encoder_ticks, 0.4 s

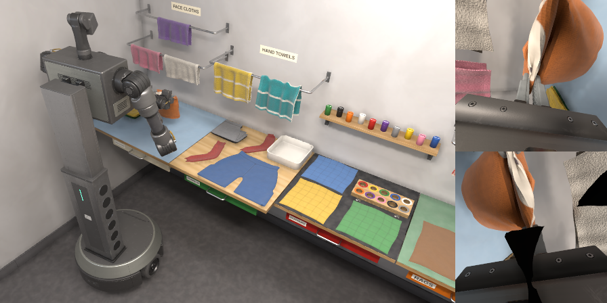R joints 8 15 -46 122 45 -51 -93, 544 -135 1044, 93 14 -34, 34 -1 94, 8. L joints 72 7 -115 108 -5 -101 29, 549 -3 1043, 94 0 -35, -35 1 -94, 8. Torso joints 881. Base. Camera -1122 -1257 2112, 73 32 -60, 42 -91 3
2142,2224,1524,3438,2561,1472,994,8,2864,2124,739,3272,1990,902,2379,8,881,0,0,2048

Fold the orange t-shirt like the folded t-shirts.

2173,2146,1569,3523,2675,1367,781,7,2856,2154,857,3340,1990,859,2260,5,880,0,0,2048
